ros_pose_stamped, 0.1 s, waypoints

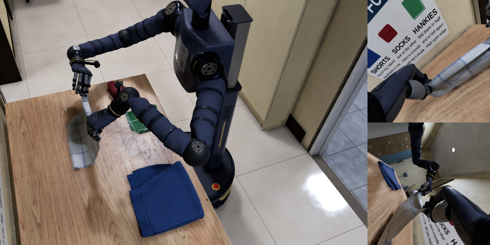R 552 4 984, 29 79 -54, -42 61 66, 0, tips 17 45 123, 23 52 126, 8 48 126, -13 47 122, -27 48 109. L 532 235 979, 15 0 -99, -99 1 -15, 0, tips 14 -44 124, 22 -52 126, 3 -48 126, -12 -47 122, -28 -49 109. Base. Camera 552 1165 2046, -25 -62 -74, -95 31 6
right_pose: {position: {x: 0.5522, y: 0.0042, z: 0.9841}, orientation: {x: -0.133, y: 0.868, z: 0.418, w: 0.232}}
right_gripper: {position: 0.0000}
right_thumb: {thumb_x: 0.0168, thumb_y: 0.0447, thumb_z: 0.1233}
right_index: {index_x: 0.0233, index_y: 0.0519, index_z: 0.1261}
right_middle: {middle_x: 0.0077, middle_y: 0.0483, middle_z: 0.1259}
right_ring: {ring_x: -0.0126, ring_y: 0.0472, ring_z: 0.1218}
right_little: {little_x: -0.0272, little_y: 0.0485, little_z: 0.1091}
left_pose: {position: {x: 0.5315, y: 0.2355, z: 0.9789}, orientation: {x: -0.701, y: 0.709, z: -0.053, w: 0.054}}
left_gripper: {position: 0.0000}
left_thumb: {thumb_x: 0.0142, thumb_y: -0.0438, thumb_z: 0.1239}
left_index: {index_x: 0.0223, index_y: -0.0515, index_z: 0.1260}
left_middle: {middle_x: 0.0031, middle_y: -0.0478, middle_z: 0.1259}
left_ring: {ring_x: -0.0122, ring_y: -0.0469, ring_z: 0.1219}
left_little: {little_x: -0.0278, little_y: -0.0492, little_z: 0.1092}
base: {forward: 0.0000, left: 0.0000, turn_left: 0.000}

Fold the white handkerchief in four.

right_pose: {position: {x: 0.5011, y: 0.0000, z: 0.9499}, orientation: {x: -0.133, y: 0.869, z: 0.418, w: 0.231}}
right_thumb: {thumb_x: 0.0188, thumb_y: 0.0734, thumb_z: 0.1069}
right_index: {index_x: 0.0187, index_y: 0.0320, index_z: 0.1167}
right_middle: {middle_x: 0.0050, middle_y: 0.0385, middle_z: 0.1204}
right_ring: {ring_x: -0.0126, ring_y: 0.0471, ring_z: 0.1218}
right_little: {little_x: -0.0271, little_y: 0.0484, little_z: 0.1091}
left_pose: {position: {x: 0.4803, y: 0.2320, z: 0.9443}, orientation: {x: -0.702, y: 0.710, z: -0.036, w: 0.041}}
left_thumb: {thumb_x: 0.0194, thumb_y: -0.0747, thumb_z: 0.1066}
left_index: {index_x: 0.0186, index_y: -0.0303, index_z: 0.1157}
left_middle: {middle_x: 0.0046, middle_y: -0.0379, middle_z: 0.1203}
left_ring: {ring_x: -0.0122, ring_y: -0.0468, ring_z: 0.1219}
left_little: {little_x: -0.0278, little_y: -0.0497, little_z: 0.1091}
base: {forward: 0.0000, left: 0.0000, turn_left: -0.001}
